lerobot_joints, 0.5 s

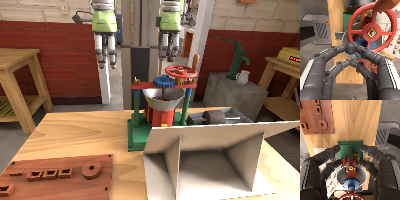R joints -6 -6 88 32 118 150 -56, 528 -156 335, 0 0 -100, -100 0 0, 40, tips 19 -28 147, 18 28 147, -18 28 147, -18 -28 146. L joints -20 -15 91 41 108 162 -52, 475 57 342, -1 0 -100, 100 1 -1, 18, tips 19 18 146, 18 -16 146, -18 -5 146, -18 6 146. Torso joints 798. Base. Camera 1051 -90 490, -85 14 -50, 13 99 5
{"right_j1.pos": -5.6, "right_j2.pos": -6.3, "right_j3.pos": 88.2, "right_j4.pos": 31.7, "right_j5.pos": 118.0, "right_j6.pos": 149.9, "right_j7.pos": -56.4, "right_grip.pos": 32, "right_thumb_x.pos": 18.6, "right_thumb_y.pos": -28.0, "right_thumb_z.pos": 146.8, "right_index_x.pos": 18.4, "right_index_y.pos": 28.4, "right_index_z.pos": 146.9, "right_middle_x.pos": -18.4, "right_middle_y.pos": 28.3, "right_middle_z.pos": 146.9, "right_ring_x.pos": -18.4, "right_ring_y.pos": -27.8, "right_ring_z.pos": 146.4, "left_j1.pos": -19.7, "left_j2.pos": -14.6, "left_j3.pos": 90.7, "left_j4.pos": 41.1, "left_j5.pos": 107.7, "left_j6.pos": 161.7, "left_j7.pos": -52.1, "left_grip.pos": 14, "left_thumb_x.pos": 18.5, "left_thumb_y.pos": 17.8, "left_thumb_z.pos": 146.1, "left_index_x.pos": 18.4, "left_index_y.pos": -16.4, "left_index_z.pos": 146.1, "left_middle_x.pos": -18.4, "left_middle_y.pos": -4.7, "left_middle_z.pos": 145.5, "left_ring_x.pos": -18.4, "left_ring_y.pos": 5.9, "left_ring_z.pos": 145.7, "t1.pos": 798.3, "forward.pos": 0.0, "left.pos": 0.0, "turn_left.pos": 0.0}

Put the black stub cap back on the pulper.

{"right_j1.pos": -5.6, "right_j2.pos": -6.6, "right_j3.pos": 88.4, "right_j4.pos": 31.7, "right_j5.pos": 118.0, "right_j6.pos": 150.0, "right_j7.pos": -56.5, "right_grip.pos": 32, "right_thumb_x.pos": 18.6, "right_thumb_y.pos": -28.0, "right_thumb_z.pos": 146.9, "right_index_x.pos": 18.4, "right_index_y.pos": 28.3, "right_index_z.pos": 147.0, "right_middle_x.pos": -18.4, "right_middle_y.pos": 28.2, "right_middle_z.pos": 147.0, "right_ring_x.pos": -18.4, "right_ring_y.pos": -27.6, "right_ring_z.pos": 146.4, "left_j1.pos": -14.1, "left_j2.pos": -1.8, "left_j3.pos": 83.2, "left_j4.pos": 35.5, "left_j5.pos": 110.5, "left_j6.pos": 158.6, "left_j7.pos": -54.9, "left_grip.pos": 3, "left_thumb_x.pos": 18.5, "left_thumb_y.pos": 4.1, "left_thumb_z.pos": 140.7, "left_index_x.pos": 18.4, "left_index_y.pos": 3.4, "left_index_z.pos": 138.1, "left_middle_x.pos": -18.4, "left_middle_y.pos": 12.9, "left_middle_z.pos": 135.9, "left_ring_x.pos": -18.4, "left_ring_y.pos": -12.1, "left_ring_z.pos": 136.8, "t1.pos": 798.3, "forward.pos": 0.0, "left.pos": 0.0, "turn_left.pos": 0.0}
